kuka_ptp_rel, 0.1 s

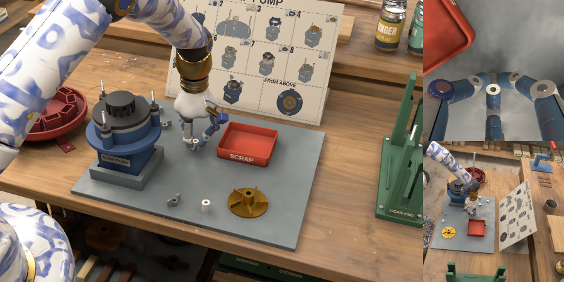R joints 25 50 13 84 -14 46 -126, 578 -149 836, 0 0 -100, -48 88 0, 10, tips 0 -13 146, 11 6 146, -12 7 146. Torso joints 537. Base. Camera -247 -452 1530, 75 24 -62, 31 -95 1

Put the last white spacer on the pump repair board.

PTP_REL {A1 -0.01, A2 0.03, A3 0.00, A4 -0.05, A5 0.00, A6 0.03, A7 0.00}
GRIP(0.0)
